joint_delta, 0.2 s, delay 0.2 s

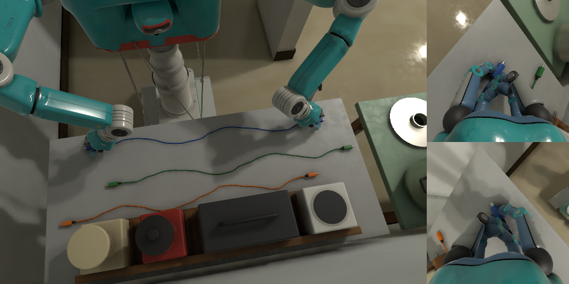R joints 99 35 -114 103 89 -91 -3, 413 -256 13, -1 -65 -76, 4 76 -65, 0, tips 0 15 100, 11 0 123, 0 -15 77, -10 0 123. L joints 75 71 -95 106 -121 93 146, 436 483 14, 3 66 -75, 1 75 66, 0, tips 0 -15 99, 12 0 124, 0 15 77, -10 0 123. Torso joints 364. Base. Camera 744 79 840, -33 6 -94, 16 99 1

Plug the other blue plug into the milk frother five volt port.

R509507503509506495500500t500509485i488500494m500498502r512500494 L516508492511508502499501t500491486i487500493m500502503r513500493 T498
